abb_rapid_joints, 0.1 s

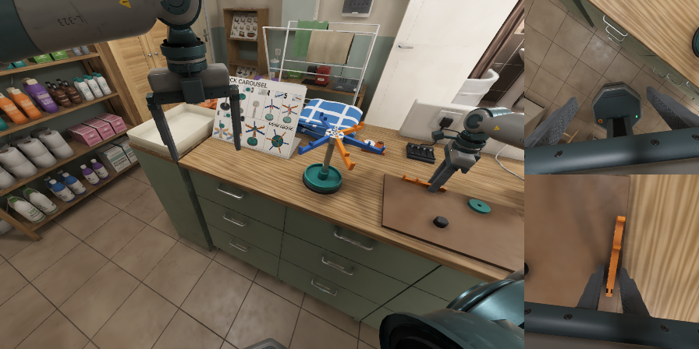R joints -15 93 5 77 -85 80 125, 429 -775 26, 0 0 -100, 67 -74 0, 28. L joints 113 14 -86 97 -67 97 -95, 522 -17 285, 0 0 -100, 0 -100 0, 128. Torso joints 689. Base. Camera 135 -28 540, 71 -22 -67, -30 -96 0
T_ROB_R: MoveAbsJ [-15.1,93.1,4.6,77.3,-84.9,80.4,125.3], vmax, fine, tool0;
T_ROB_R: g_MoveTo 28.0;
T_ROB_L: MoveAbsJ [113.1,14.4,-85.6,97.0,-66.6,96.9,-95.1], vmax, fine, tool0;
T_ROB_L: g_MoveTo 128.0;
Set_torso [688.8];
Set_base [0.0,0.0,0.0];

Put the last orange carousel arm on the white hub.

T_ROB_R: MoveAbsJ [-16.4,93.8,4.9,77.0,-84.0,79.7,125.0], vmax, fine, tool0;
T_ROB_R: g_MoveTo 0.0;
